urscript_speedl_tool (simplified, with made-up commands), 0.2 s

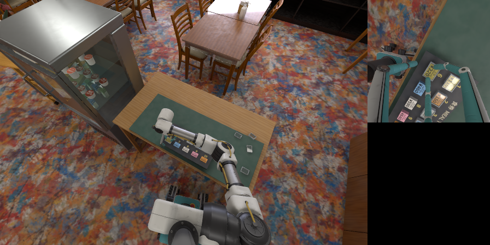R -120 1067 445, -6 100 -8, 50 10 86, 47, tips 0 -43 200, 19 11 198, -24 11 198. Base. Camera 1129, 0 87 48, 100 0 0

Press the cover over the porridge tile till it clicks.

speedl(in_tool([0.001, -0.006, -0.076, 0.00, 0.00, 0.00]), a=5)
rq_move(189)
set_thumb([0.000, 0.000, 0.000])
set_index([0.000, 0.000, 0.000])
set_middle([0.000, 0.000, 0.000])
set_base([0.000, 0.000, 0.00])
